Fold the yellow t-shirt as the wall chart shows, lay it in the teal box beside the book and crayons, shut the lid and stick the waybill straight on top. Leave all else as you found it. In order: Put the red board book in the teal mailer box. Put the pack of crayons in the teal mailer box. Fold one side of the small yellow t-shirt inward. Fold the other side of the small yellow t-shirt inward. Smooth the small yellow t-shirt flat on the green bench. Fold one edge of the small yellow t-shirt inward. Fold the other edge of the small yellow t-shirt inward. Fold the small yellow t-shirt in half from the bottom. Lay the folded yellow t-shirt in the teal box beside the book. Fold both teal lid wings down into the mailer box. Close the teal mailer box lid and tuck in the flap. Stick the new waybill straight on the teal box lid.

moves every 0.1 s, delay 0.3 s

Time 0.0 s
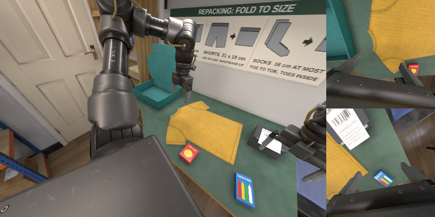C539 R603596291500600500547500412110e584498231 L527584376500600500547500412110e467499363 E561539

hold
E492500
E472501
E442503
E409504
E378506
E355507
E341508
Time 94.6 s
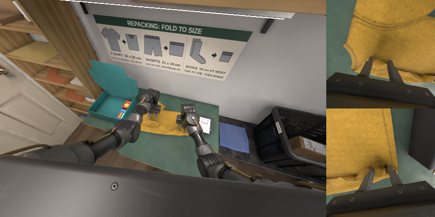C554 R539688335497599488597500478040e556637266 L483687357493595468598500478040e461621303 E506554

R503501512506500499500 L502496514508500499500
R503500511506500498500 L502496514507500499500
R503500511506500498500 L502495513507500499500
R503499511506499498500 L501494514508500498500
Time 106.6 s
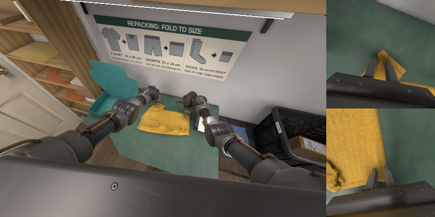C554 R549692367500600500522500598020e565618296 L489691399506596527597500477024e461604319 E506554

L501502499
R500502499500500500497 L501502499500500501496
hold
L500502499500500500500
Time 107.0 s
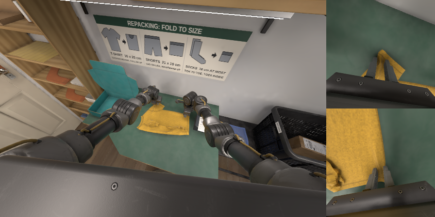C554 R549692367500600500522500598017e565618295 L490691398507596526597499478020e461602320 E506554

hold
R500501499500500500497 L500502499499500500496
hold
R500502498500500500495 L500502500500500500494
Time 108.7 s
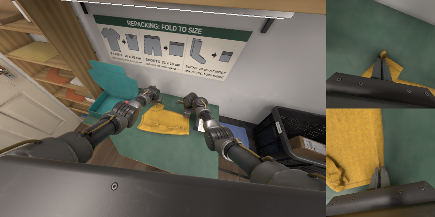C554 R548692364500600502522498597005e565622291 L490690397506596528598500478003e458609315 E506554

R499494495508500498500 L497486483508500498500
R499494494508500498500 L496485483509500498500
R499493494508500499500 L496484482509500498500
R498493494508500498500 L495484481510500498500
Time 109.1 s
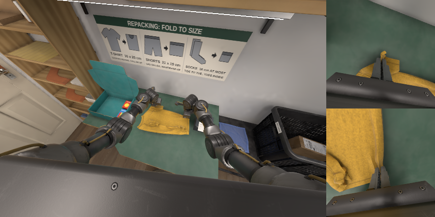C554 R548689362502599510522490597004e566627285 L489685391508593536597500478003e449623304 E506554

R498494494509500498500 L496486481511500498500
R498496494509500498500 L497490481511500498500
R498497493509500499500 L497493482510500498500
R498499493508500499500 L496496482509500498500
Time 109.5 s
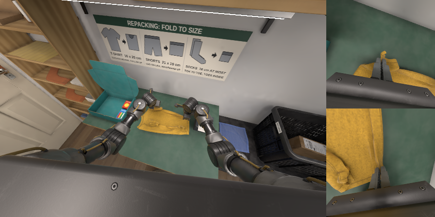C554 R547687360505598521522479595004e569632278 L487679385511588547597500478003e440631293 E506554

R499499494508500498500 L496499482509500498500
R498500494508500498500 L496501481509500498500
R498501494508500499500 L497501481508500498500
R498501493507500499500 L497501481508500498500
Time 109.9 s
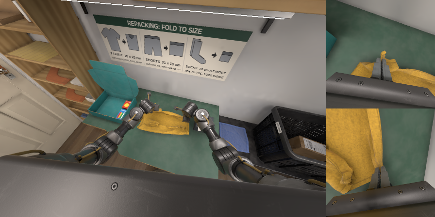C554 R547685358507595532521467592004e575634272 L486676378513580558597500478003e430636285 E506554

R499501493507500499500 L497501481507500498500
R498501494508500498500 L496502481507500499500
R499502494507499499500 L496502484506500499500
L498501490
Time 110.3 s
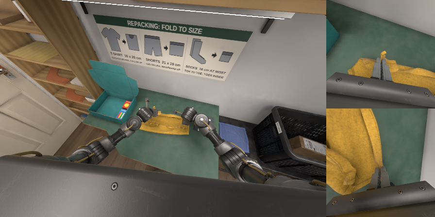C554 R546685355510591541521458588004e583635269 L485676370515573567598500478003e420636280 E506554

R500501499
L500500500
hold
hold
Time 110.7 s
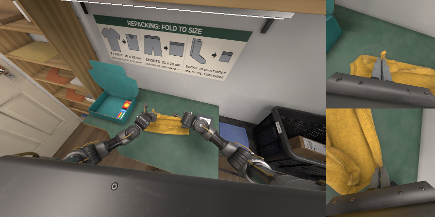C554 R545686353511587549519450584004e591633269 L483676364517567572597500478003e414636277 E506554

hold
hold
hold
R500500499502500499500 L499504493501500500500
R499501497503500499500 L498507486502500500500
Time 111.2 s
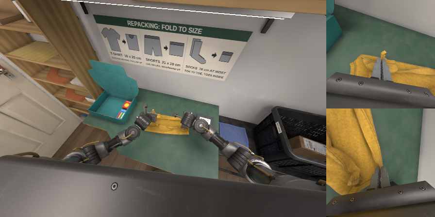C554 R545686353511587549519450585004e591633269 L483676364517567572597500478003e414636277 E506554

R500502496504501499500 L497510481503500500500
R499502496504500499500 L497508482
R500502497505500499500 L497509482e494501491
R500502497505500499500 L498508485501500500500
R500503496504500499500 L498508487
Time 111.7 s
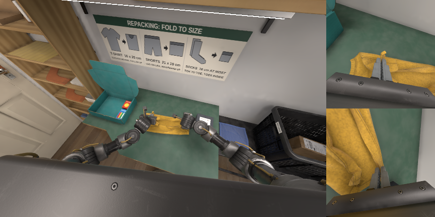C554 R545686352512585551519447583004e593631270 L482679360517566573597500478003e412637274 E506554

R500502497504500499500 L498508487
R499502496504500500500 L497507488
R500502497504500500500 L497507489
R500502496504500499500 L498506491
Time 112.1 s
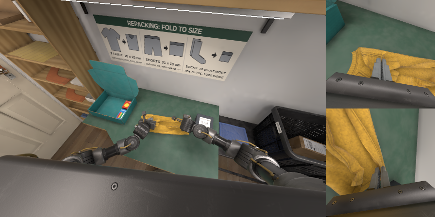C554 R545688351513581557518442579004e598628273 L481682353517565574597500478003e410638270 E506554

R500502498504500499500 L499506491
L499504495
hold
R500500499 L499500500
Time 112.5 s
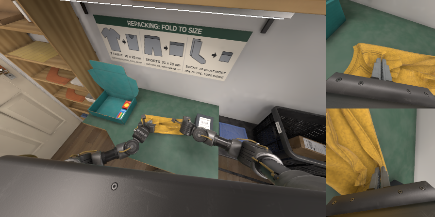C554 R545688350514578561518438576004e600626275 L480685350517565574597500478003e409638268 E506554

hold
hold
hold
hold
hold
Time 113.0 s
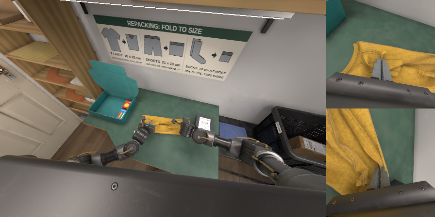C554 R545689349514577562517436575004e601625276 L480685349517565574597500478003e409638267 E506554

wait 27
L501495507499500500500
L503489514
L504486519498500500500
L504487519497500501500
L504489520496500501500
L504490521495500501500
L504494520495500501500
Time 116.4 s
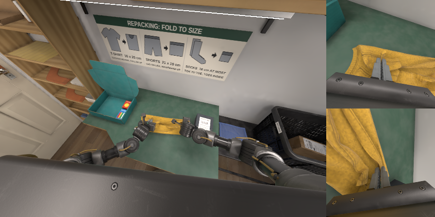C554 R545689349514577562517436575004e601625276 L481682353517566574597500478003e410638270 E506554

L504496520495500501500e511498514
L504498520494500501500
L504498522494500501500
L504500522493500502500
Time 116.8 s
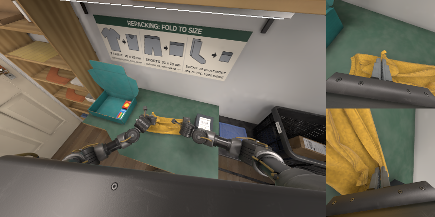C554 R545689349514577562517436575004e601625276 L483679361516570570597500478003e413637275 E506554

L504501522492500502500
L504501523491500502500
L504502522490500502500
L504502523490500502500
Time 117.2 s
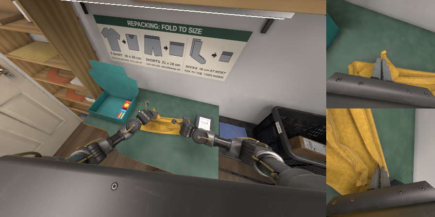C554 R545689349514577562517436575004e601625276 L484678369515576564597500478003e420637280 E506554

L504502521490500502500
L503501514493500502500
L501500506
hold
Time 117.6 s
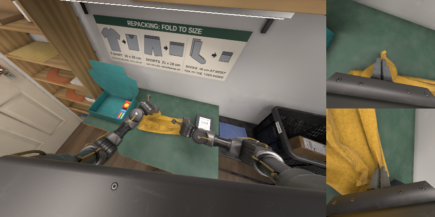C554 R545689349514577562517436575004e601625276 L486679377512583554597500478003e432635286 E506554

hold
hold
hold
L501500501
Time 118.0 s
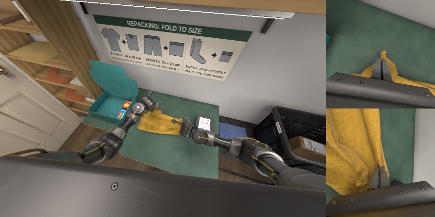C554 R545689349514577562517436575004e601625276 L487680381511587548597500478003e437633290 E506554

L501501504499500500500
L501502506
L502502508498500500500
L502502509
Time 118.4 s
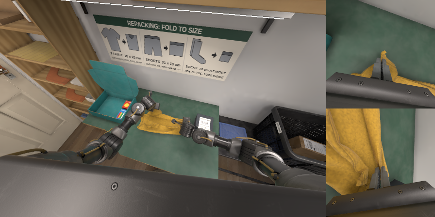C554 R545689349514577562517436575004e601625276 L487680381511587549597500478003e437633290 E506554

L502502510498500500500
L501503508
L499502499503500500500
L497501490508500499500
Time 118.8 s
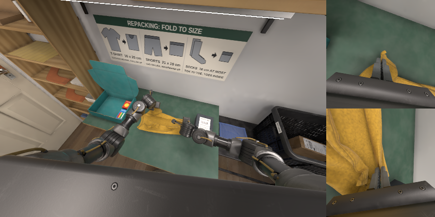C554 R545689349514577562517436575004e601625276 L488680384511588547597500477003e440632293 E506554

L496501483510500498500
L496501481511500498500
L496501482510500498500
L497502482510500498500
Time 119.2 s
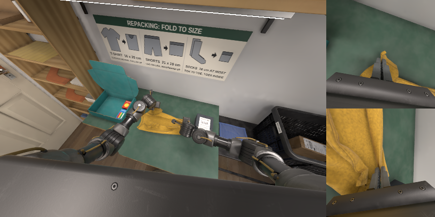C554 R545689349514577562517436575004e601625276 L487681384511586550597500477003e438632292 E506554

L497502482510500498500
L496502480511500498500e472502485
L496501479511500498500
L496501479510500497500
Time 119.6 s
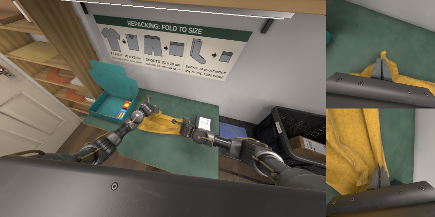C554 R545689349514577562517436575004e601625276 L486682377514578561597500477003e428636285 E506554

L497501480508500498500
L496502482506500499500
L497502484
L497503486
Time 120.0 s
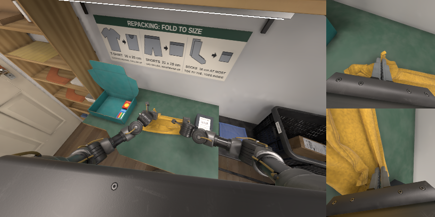C554 R545689349514577562517436575004e601625276 L485682370516569571597500477003e418637279 E506554

L498503488
L498505488
L498506489
L499505491
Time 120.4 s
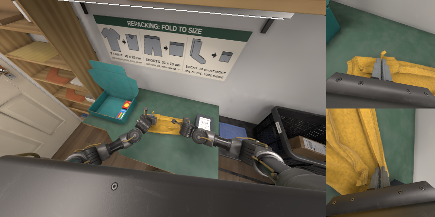C554 R545689349514577562517436575004e601625276 L483683363517565574597500477003e415637274 E506554

L499504494
hold
hold
hold
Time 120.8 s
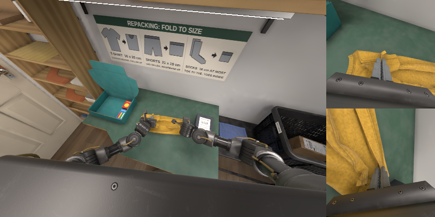C554 R545689349514577562517436575004e601625276 L482685359517565574597500477003e413638272 E506554

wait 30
L500500497
L499501494
L498502492
R500500500501500500504 L498502493501500500510
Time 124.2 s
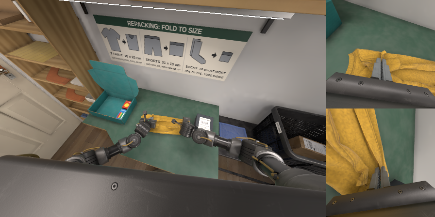C554 R545689349514577562517436575004e601625276 L482685358517565574597500477003e413638271 E506554

L499501495501500500507
R500499501
hold
hold
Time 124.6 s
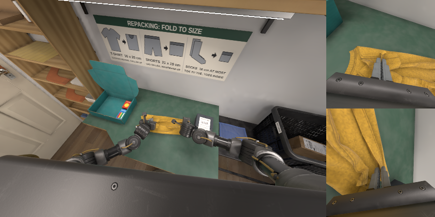C554 R545689349514577563517436575007e601625277 L481686356517564574597500477009e413639269 E506554

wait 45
R500500500500500500507 L500500500500500500509
R500499500
R500498501500500500513 L500499499500500500518
R501497501
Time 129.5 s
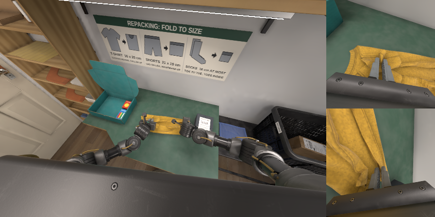C554 R545688349514577563517436575007e601624277 L481686355517564575597500477010e412639269 E506554

R501497500
R500496498 L499498499
R499494496 L499496497
R499492495 L499493496e495498501
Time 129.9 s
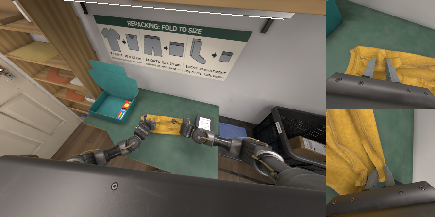C554 R545688350514577563517436575020e601624277 L481686355517564575597500477028e412639269 E506554

R499490494499500500506 L499491494499500500503
R499488496 L499489493498500500500
R499486498497499500509 L499488491496500500505
R500483499495499500500 L499485490494500501500
